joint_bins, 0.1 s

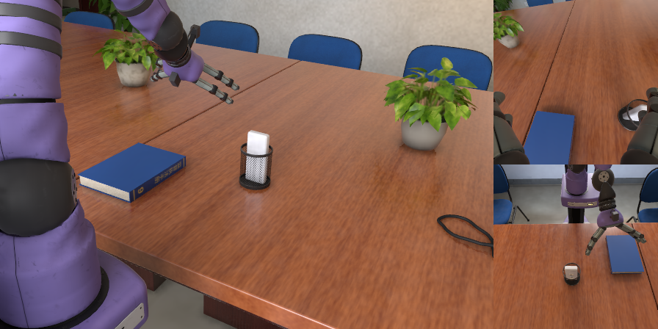R joints -43 20 -37 118 111 15 -7, 640 132 996, 73 20 -65, 15 -98 -13, 126, tips 18 -101 127, 18 102 129, -18 100 130, -18 -102 129. Torso joints 474. Camera -256 -461 1322, 80 39 -45, 46 -89 5

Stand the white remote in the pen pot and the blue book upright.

129 134 133 123 110 132 149 255 128 128 128 128 128 128 128 128 128 128 128 128 128
